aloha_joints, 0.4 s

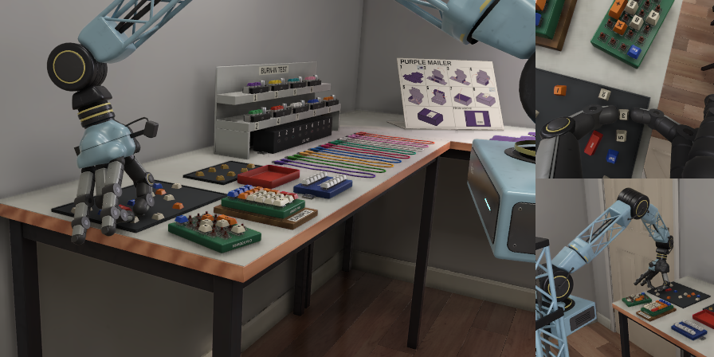R joints 17 55 23 82 -20 70 -75, 736 -36 10, -38 1 -93, 7 100 -2, 18, tips 0 -22 158, 30 125 157, 0 19 160, -30 125 157. Torso joints 454. Camera 286 900 340, 21 -95 -24, -97 -23 4
[0.301, 0.961, 0.406, 1.430, -0.341, 1.221, -1.302, 0.12, 0.000, -0.022, 0.158, 0.030, 0.125, 0.157, 0.000, 0.019, 0.160, -0.030, 0.125, 0.157, 0.454]

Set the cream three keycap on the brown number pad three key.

[0.299, 0.972, 0.403, 1.427, -0.344, 1.213, -1.301, 0.12, 0.000, -0.021, 0.159, 0.030, 0.124, 0.156, 0.000, 0.020, 0.160, -0.030, 0.124, 0.157, 0.454]
